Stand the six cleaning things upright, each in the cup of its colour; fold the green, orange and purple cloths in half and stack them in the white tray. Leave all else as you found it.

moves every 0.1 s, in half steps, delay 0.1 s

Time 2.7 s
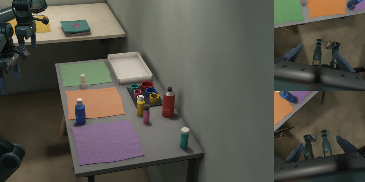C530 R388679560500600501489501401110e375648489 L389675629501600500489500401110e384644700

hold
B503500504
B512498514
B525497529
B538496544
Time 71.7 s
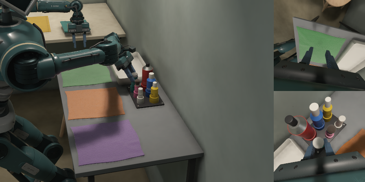C530 R503720652550585482466500406029e476657588 L430709722507597475597500526042e352657729

R500510500
R500512500
R500512500
R500510500
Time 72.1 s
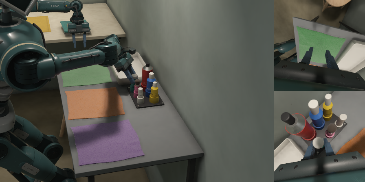C530 R503722652550585482466500406029e476658588 L430709722507597475597500526042e352657729

R500500500
hold
hold
hold
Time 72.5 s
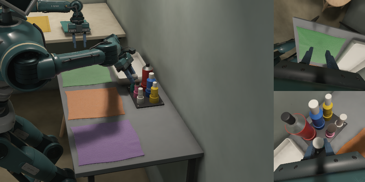C530 R503722652550585482466500406029e476658588 L430709722507597475597500526042e352657729

hold
hold
R500500500500500500514
R500500500500500500511
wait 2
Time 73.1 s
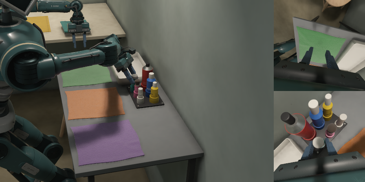C530 R503722652550585482466500406040e476658588 L430709722507597475597500526042e352657729

R500498500
R500488500 L500502500
R496474502500502500500 L500504500
R482462505503510506500 L500510500
R465460511505516513500 L500514500
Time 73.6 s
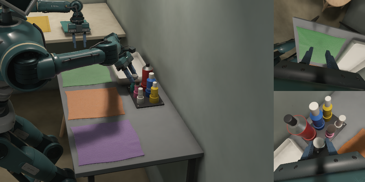C530 R503721652550585482466500406040e476656588 L430709722507597475597500526042e352657729

R449478515508522518500 L500514500
R441498518510528521500 L500514500
R437512520513530521500 L500514500
R437514520513528521500 L500514500
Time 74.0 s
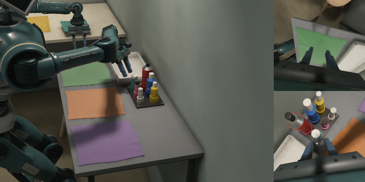C530 R493715655537591480452500412040e475655591 L430712722507597475597500526042e352658729

R437514520513528518500 L499512501
R437512520515528519500 L499512501
R438512521516528518500 L500514500
R440512523517528517500 L500514500
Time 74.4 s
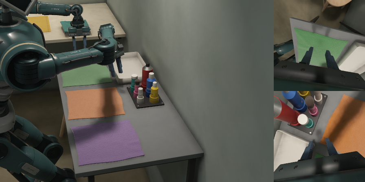C530 R480717659519597483435500424040e473659593 L430715723507597475597500526042e352658729

R438512524519528515500 L500514500
R438512524519528515500 L500512500
R440512523519528515500 L499512499
R440510523520528514500 L500512500500502500500
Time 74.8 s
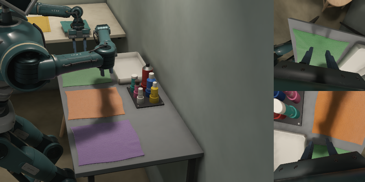C530 R467720664505600493421500439040e473663592 L430718723507597475597500526042e352659729

R440510523522528512500 L500514500
R440510526523528511500 L500514500
R441512527523528511500 L500514500
R444512524521528509500 L500516500
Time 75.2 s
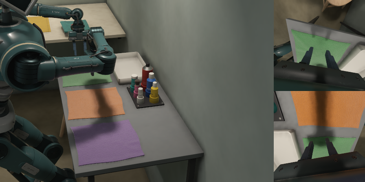C530 R454722669496600508410500457040e473669590 L430721722506597475597500525042e352660729

R452524521519524507500 L500526500
R462536517517518505500 L499538501
R476540511511510503500 L499540501
R492534503 L500534500
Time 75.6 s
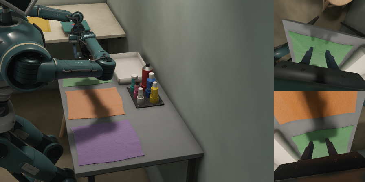C530 R445725673494597521404500472040e473675589 L430725723506597475597500525042e353661729

R497520500500502500500 L499520499
hold
L500500500
hold
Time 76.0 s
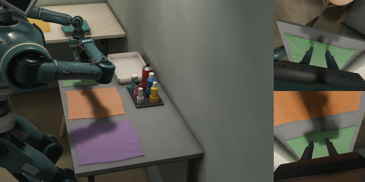C530 R443731674494597525403500476040e472677588 L430731723506597475597500525042e353662729

R501502501 L503500500
R499508504 L506506500
R493516507501498501500 L508512500
R493520507 L507516501
R496520504 L504516501
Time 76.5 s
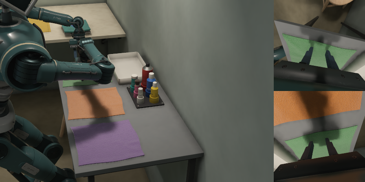C530 R442733674493597525403500475040e471678589 L431732723506597475597500525042e355663729

R497518503 L503516500
R499514501 L501514499
R500508500 L500508500
L500504500
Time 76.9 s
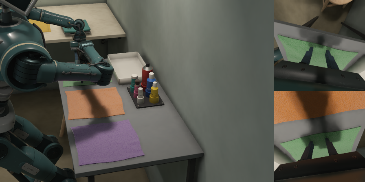C530 R442736675493597525403500475040e470680589 L432735723506597475597500525042e356664729

hold
hold
R500506500
R500506500500500500493 L500506500500500500493
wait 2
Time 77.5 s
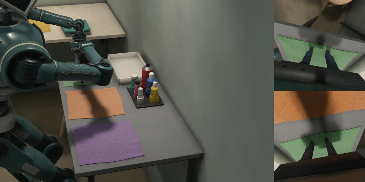C530 R441736675493596526403500475034e470680589 L432735723507597476597499525037e356664729

R503506500499500499493 L497506500499500501493
hold
R503506500500500500493 L497506500499500501493
hold
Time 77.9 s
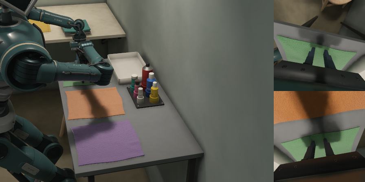C530 R441736675493597525403500474024e470680590 L432735723507597475597499525025e356664729

R501506499500500500493 L497506500499500501493
hold
R503506500499500499494 L497506500500500503493
hold
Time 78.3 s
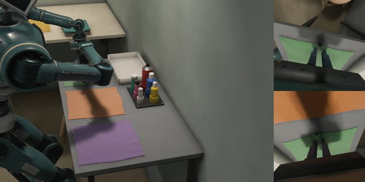C530 R441736675493596526403500474012e470680589 L432735723507596475597499525013e356664729

R501506499499500499497 L497506500500500500496
hold
R501506499500500500497 L497506500499500501497
hold
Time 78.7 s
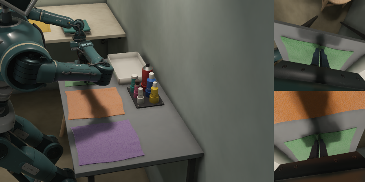C530 R441736675493596526403500474004e470680590 L432735723508597475597499525004e356664729

hold
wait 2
R503492500499502499504 L499490499501500501504
R503472500 L500472500
R500442500 L501442501
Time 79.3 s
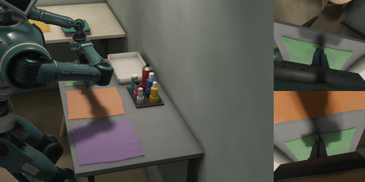C530 R441736675493596526403500474003e470680589 L432735723507596475597500525003e356664729

R500420500 L500422500
R500410500e507464507 L499412501
R500410500 L501410501
R500412500 L501410501e499478501
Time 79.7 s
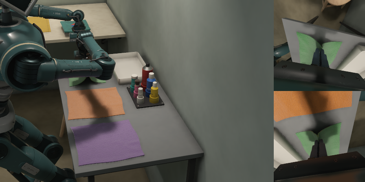C530 R442721675494596526403501475003e472673590 L432720723507597475597499525004e354660729

R507412501 L504412501e503474503
R520416502500500497500 L520418505500500497500
R538424506501500493500 L543424507501500493500
R570442511502500486500 L571444512505500486500
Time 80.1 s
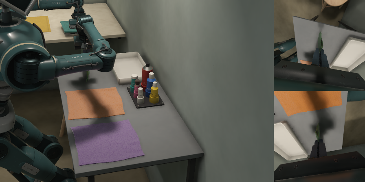C530 R443703675495597525403501475003e473664592 L433702723508597475597499525004e355656730

R597464515504500482500 L595466516507500481500
R612484518505500477500 L612486518507500479500
R616496517505500477500 L616496520508500477500
R616500517506500476500 L616502520508498474500
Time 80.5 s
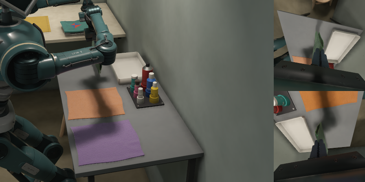C530 R461694678506596528404513475003e475656590 L451693726519596478596487524004e368655730

R618502518506500476500 L616502520508500474500
R616500520506500476500 L615502521508500474500
R615500518506500476500 L615502521508500474500
R611500517506500476500 L611502520506500476500
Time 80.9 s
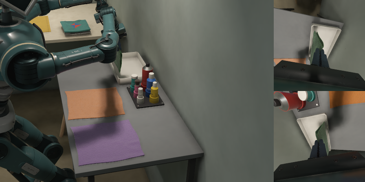C530 R486694682521592532408530476003e475654590 L475693730535592482592470523003e384656727

R604500516506500476500 L604502519505500477500
R582500512507500481500 L582502515504500482500
R553500509504500487500 L553502511504498487500
R524502504 L524500506
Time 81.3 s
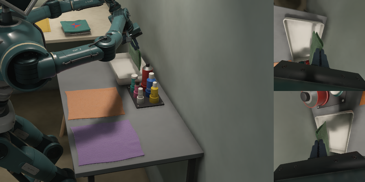C530 R505694685534587535413543477003e474654592 L495693733547587484587457522003e399657720

R507502501
hold
hold
hold
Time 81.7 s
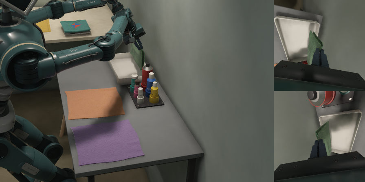C530 R509694686537585537414547478003e473654592 L499693734550585486585453522003e401657719

R500500500
R501502501 L501502501
R507510504 L506510506501500499500
R514522505500500497500 L514522508
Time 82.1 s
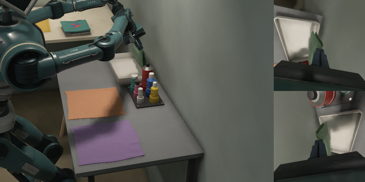C530 R510694686537585537414547478003e473654593 L499693734550585486585453522003e401657719

R524538509501500496500 L522540512501500496500
R527552512501502493500 L524552515503500494500
R514560508 L513560510
R497560500 L494560503503500497500
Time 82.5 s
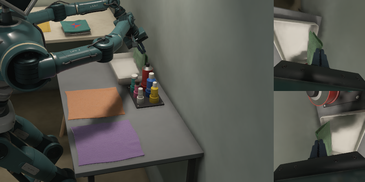C530 R514701688539584537415549479003e471657595 L503700736552584486584451522003e405661716

R479554493 L474554495
R464548491 L462548491500500500500e450518527
R456546488 L453544491499500501500
R453544486499500504500 L450542489499500504500
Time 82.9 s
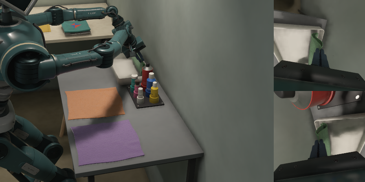C530 R510713688540584537416550479003e472663594 L500712736553584487584450521003e399666719

R450546486497500509500 L449544487497500509500
R452544487496500510500 L450544489497500511500
R453544488496500513500 L449544490496500513500
R456542488498500514500 L452542490496500513500
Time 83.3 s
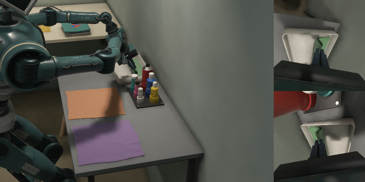C530 R501721686537585536414547478003e474668590 L491720733550586486586453522003e390669723

R463538490496500513500 L459536491496500513500
R470532491496500510500e496524496 L467532494497500511500
R476526494497500509500 L474526495499500510500
R481520493499500507514 L479522496499500507515
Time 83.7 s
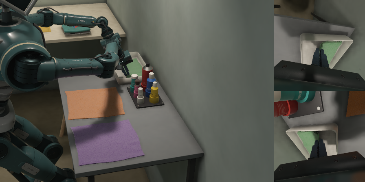C530 R492730683529590534410537477003e473672589 L482729731542589484590462523003e386670724

R489512497499500504512 L486512498500500506512
hold
R499500501 L501498499
hold
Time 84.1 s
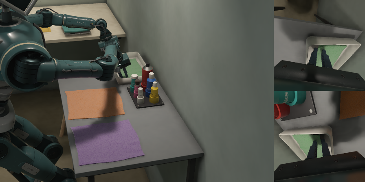C530 R489733682526591533409534477015e473674589 L479732731538591484591466523015e385671724

hold
hold
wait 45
R494486497 L496486499
R487468496 L489468495
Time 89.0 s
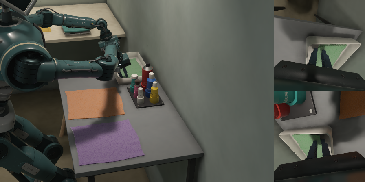C530 R489733682526591533409534477015e473674589 L479732731538591484591466523015e385671724

R481448491 L480448489
R473442479500500503527 L474442478499500501527
R469456448499502507500 L470456450497500506500
R465480417496502510500 L468480417497502511500
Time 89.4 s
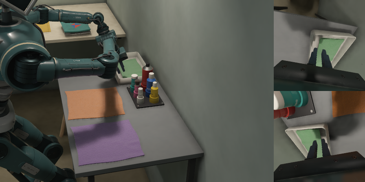C530 R484722679525591534409533477015e476670586 L474721727538591484591466523021e380667727

R466498399496502513500 L469496396498502514500
R465504392496502516500 L470502392496502513500
R465508389495502514500 L469506390496502513500
R465508389495502514500 L468506389496502516500e517496497
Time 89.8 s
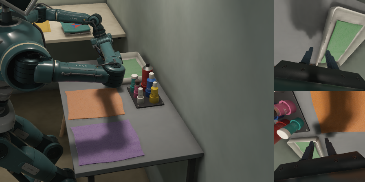C530 R478721658517593531406525478041e483670569 L468720706529594481594475522042e378666727

R463508391496502516500 L469504390496502516500e524496495
R462508389496502516500 L468504389495502514500e530500492
R462506389496502516500 L468504389496502513500
R463506391496502516500 L468504392496502513500
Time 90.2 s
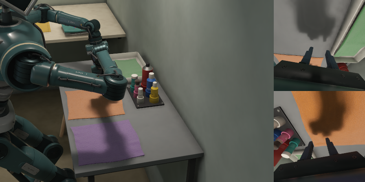C530 R470722635508595529404515478042e485672549 L461722683519596479597486522042e382665726

R465506389496502516500 L469504390495502514500
R463510391495502514500 L469506393495502514500
R466518402496500513500 L471516403496502513500
R473528421497500511500 L477526420497502511500
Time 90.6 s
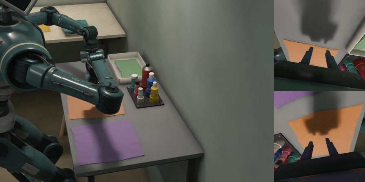C530 R463723613499596527402505480042e482672527 L455723660509597476598496521042e391667723

R483536451497500509500 L486534451
R492536479 L494534478
R498524496 L498522496
L500508500
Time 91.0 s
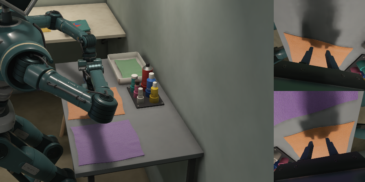C530 R460730604495597525402500479042e477674515 L452730651505597475598500520042e398671719

hold
hold
R501508496 L499510499
R503518494 L498518496
R501526493 L498522496499500501500
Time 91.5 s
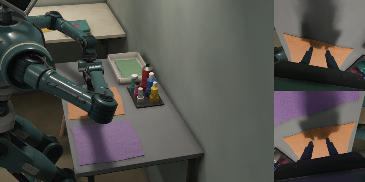C530 R460731604495597525402500479042e477674515 L452731651505597475598500520042e397672719

R501524496 L499522499
R503520497 L499520499
R501516499 L500516500
L500508500
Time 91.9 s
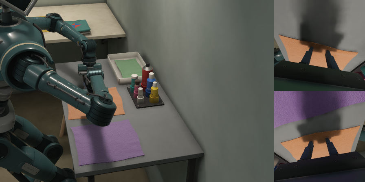C530 R461736603495597525402500479042e476676514 L452735651505597474598501520042e397675718

hold
hold
L500506500
R500506500500500500493 L500506500500498500493
hold
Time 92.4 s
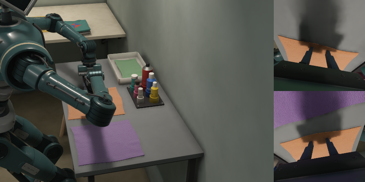C530 R461736603495596526402500479042e476676514 L452736651505597475598500520042e397675718

R501506499500500500493
R504506498500500500493 L500506500499500501493
R504506498499500499493
R503506500499500499493 L499506501500500503493
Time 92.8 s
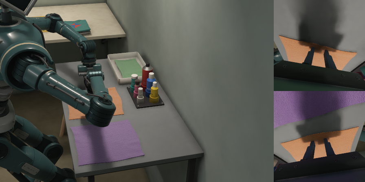C530 R460736603494596526402500479031e476676514 L452736651506597475598499521032e397675718

R503506500499500499493
R503506500500502500493 L497506500500500500493
R503506500500502500493
R503506500500500500493 L497506500500500503493
